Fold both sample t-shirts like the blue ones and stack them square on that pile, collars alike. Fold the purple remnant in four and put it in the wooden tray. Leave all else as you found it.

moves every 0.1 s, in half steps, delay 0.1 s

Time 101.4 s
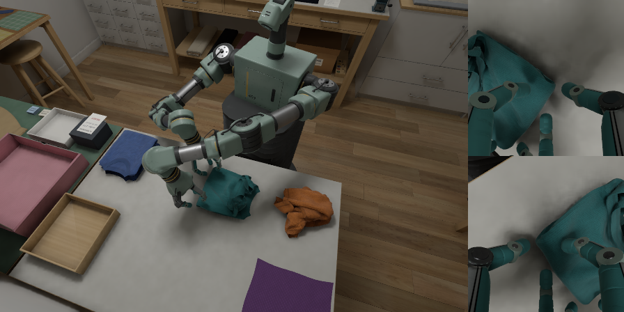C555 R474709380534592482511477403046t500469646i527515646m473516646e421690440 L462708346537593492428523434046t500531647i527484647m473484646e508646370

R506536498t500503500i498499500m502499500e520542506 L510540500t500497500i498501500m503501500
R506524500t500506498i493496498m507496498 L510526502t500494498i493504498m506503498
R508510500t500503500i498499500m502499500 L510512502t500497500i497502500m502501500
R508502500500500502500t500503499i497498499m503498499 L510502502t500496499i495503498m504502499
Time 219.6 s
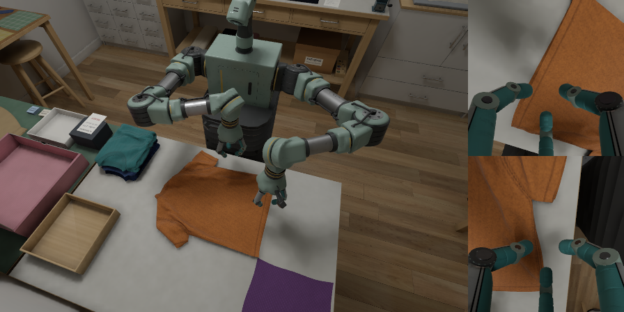C555 R492694391499600495574504567039t500473646i524514647m476514647e423643397 L525694340494599491427490433039t500527647i524486647m476486647e595634366

R431506533504460500500e431538531 L513506574508460498500
R433508531504464500500e433540533 L513508572508464498500
R437510531504466500500e441540533 L513508570508466498500e510506504
R441510529504468502500e445532533 L511508566508468498500e510504502
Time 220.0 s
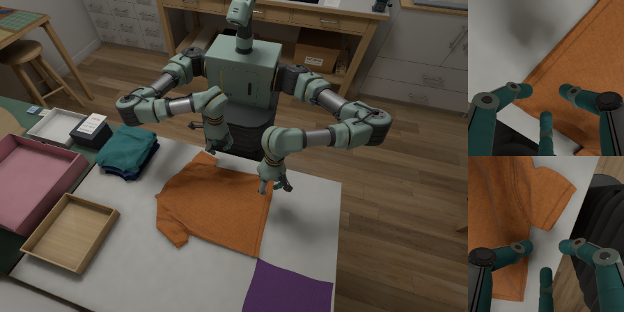C555 R480696397500600497555503584039t500473646i524514647m476514647e411648402 L527696352497600495446494416039t500527647i524486647m476486647e598636367

R445510527504470502500e449530533 L511508562506470498500e506508500
R448512525504472502500 L509512556506474498500e504516498
R456510523504476500500 L509510548506478498500
R472504515 L505506532504484498500
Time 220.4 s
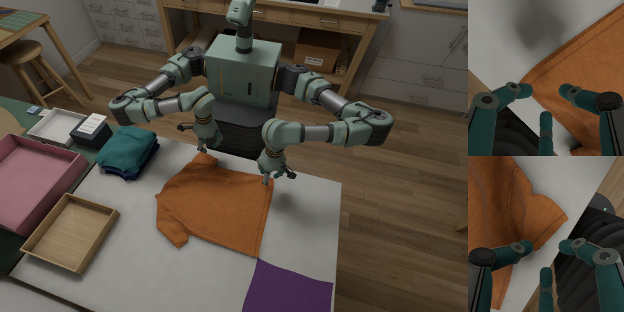C555 R470698401500600499538501593039t500473646i524514647m476514647e402653408 L529698364499600498462498407039t500527647i524486647m476486647e600637368

R486500508500494500500
L500498506500498500500
R500498502 L500498502
hold
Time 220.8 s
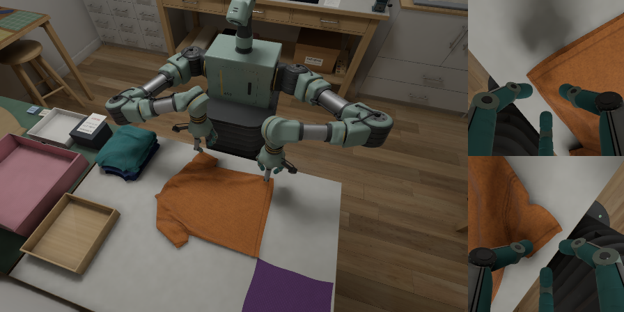C555 R466699403500600500531500595039t500473646i524514647m476514647e398655410 L530699367500600500469500405039t500527647i524486647m476486647e600638368

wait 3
L500498502
hold
hold
R500512502500504500500 L500512506
R498526502500508500500 L500526508
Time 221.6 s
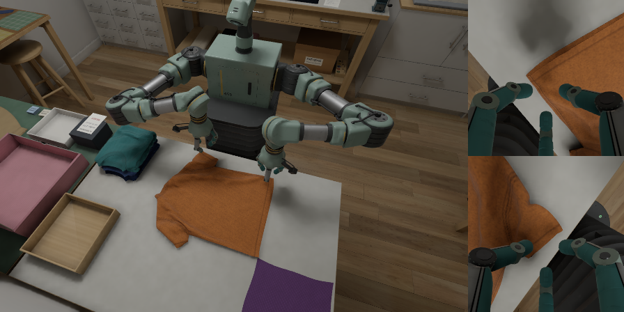C555 R466699403500600500531500595039t500473646i524514647m476514647e399655410 L530699367500600500469500405039t500527647i524486647m476486647e600638368

R498542502500512500500 L502542512
R496550500500514500500 L502550512
R496554500500516500500 L502554516
R498554502500516500500e498560510 L502554516
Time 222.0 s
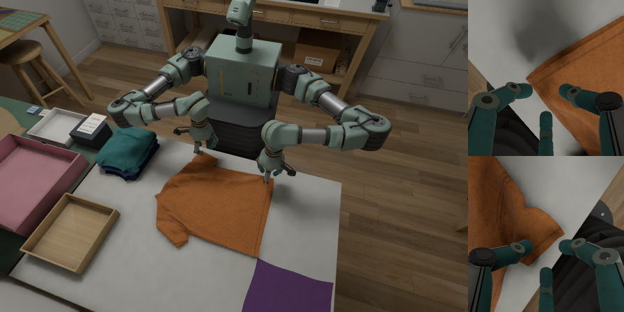C555 R466706403500600500537500593039t500473646i524514647m476514647e398660411 L530706369500600500469500405039t500527647i524486647m476486647e600642367

R498548502500516500500 L502548514
R498542502500512500500 L502542512
R498526500498508500500 L500526508
L500510504
